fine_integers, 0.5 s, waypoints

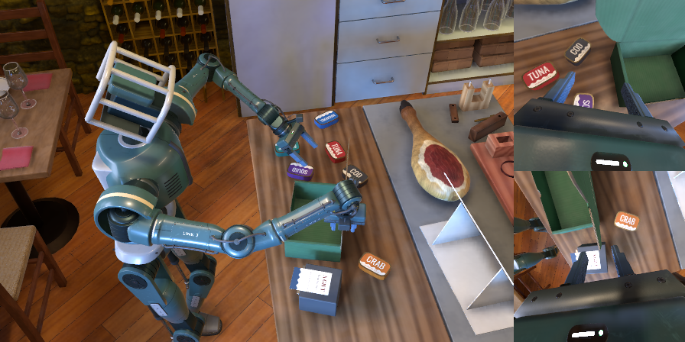R 625 -88 1121, -1 26 -97, 100 -1 -1, 44. L 497 330 999, 70 -18 -69, -32 -94 -8, 85. Base. Camera 591 -1074 2381, -14 68 -72, 99 14 -7
62493,-8799,112106,-20869,-20724,-2629,4387,49705,32977,99866,27927,-5115,12030,8500,0,0,0

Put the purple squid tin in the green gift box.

62526,-8791,112101,-20889,-20729,-2627,4387,44062,37779,92190,30349,-3707,5234,8500,-4,-20,1
